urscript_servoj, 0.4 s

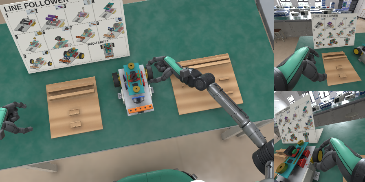R joints 34 35 -41 84 79 -31 28, 578 -69 54, 0 83 -56, 100 -1 -1, 32, tips 12 14 124, 15 78 125, 6 45 62, -10 43 56, -22 42 51. L joints 54 100 -68 108 123 -26 8, 455 388 158, 10 -57 -81, -98 -18 0, 46, tips 15 -5 124, 15 -88 125, 6 -44 74, -10 -40 66, -21 -39 60. Torso joints 293. Base. Camera 171 58 1136, 30 -5 -95, -18 -98 0
servoj([0.5901, 0.6114, -0.7207, 1.4590, 1.3816, -0.5359, 0.4974]) # right
rq_move(169) # right
set_thumb([0.012, 0.014, 0.124]) # right
set_index([0.015, 0.078, 0.125]) # right
set_middle([0.006, 0.045, 0.062]) # right
set_ring([-0.010, 0.043, 0.056]) # right
set_little([-0.022, 0.042, 0.051]) # right
servoj([0.9386, 1.7498, -1.1946, 1.8873, 2.1549, -0.4546, 0.1415]) # left
rq_move(133) # left
set_thumb([0.015, -0.005, 0.124]) # left
set_index([0.015, -0.088, 0.125]) # left
set_middle([0.006, -0.044, 0.074]) # left
set_ring([-0.010, -0.040, 0.066]) # left
set_little([-0.021, -0.039, 0.060]) # left
set_torso([0.293])
set_base([0.000, 0.000, 0.0000])

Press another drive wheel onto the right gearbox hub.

servoj([0.5965, 0.5918, -0.7375, 1.4638, 1.3352, -0.5298, 0.5413]) # right
rq_move(208) # right
set_thumb([0.019, 0.043, 0.118]) # right
set_index([0.018, 0.048, 0.118]) # right
set_middle([0.006, 0.044, 0.063]) # right
servoj([0.9419, 1.7479, -1.2003, 1.8791, 2.1699, -0.4572, 0.1251]) # left
rq_move(134) # left
set_thumb([0.014, -0.005, 0.124]) # left
set_index([0.014, -0.088, 0.125]) # left
set_ring([-0.010, -0.040, 0.065]) # left
